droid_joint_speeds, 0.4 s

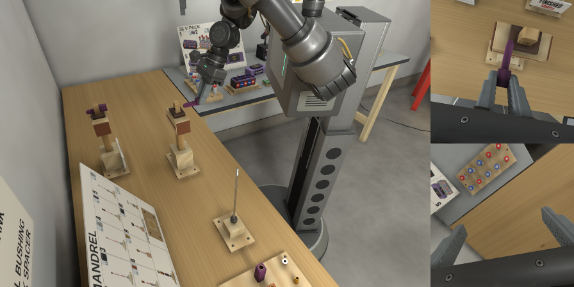R joints -22 147 27 94 -75 50 127, 472 -422 442, 0 0 -100, 0 100 0, 110. L joints 136 3 -111 137 -66 8 61, 406 115 286, 38 16 -91, 39 -92 0, 17. Torso joints 719. Base. Camera 398 895 724, -4 -78 -63, -100 5 0

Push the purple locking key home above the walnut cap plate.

[0.00, 0.00, 0.00, 0.00, 0.00, 0.00, 0.00, 0.00, -0.04, -0.10, 0.00, -0.12, -0.01, 0.01, 0.01, 1.00, 0.000, 0.000, 0.000, 0.000]
